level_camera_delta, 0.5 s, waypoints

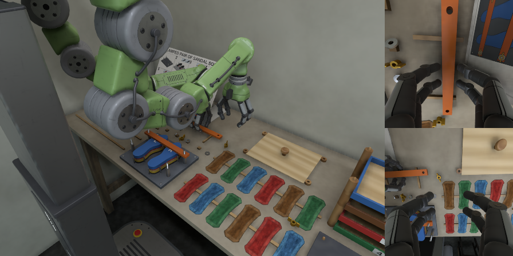R 147 529 788, 0 100 0, 74 0 -67, 55, tips 18 -36 146, 18 35 146, -18 36 147, -18 -36 147. L 27 686 960, -1 100 1, 64 0 77, 30, tips 19 22 146, 18 -23 146, -18 -22 146, -18 22 146. Base. Camera 709, -1 59 81, 100 1 0

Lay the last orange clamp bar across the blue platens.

R500500500500500500501t500500500i500500500m500500500r500500500 L500503500500500500488t500496500i500509500m500504500r500496500 B500500500
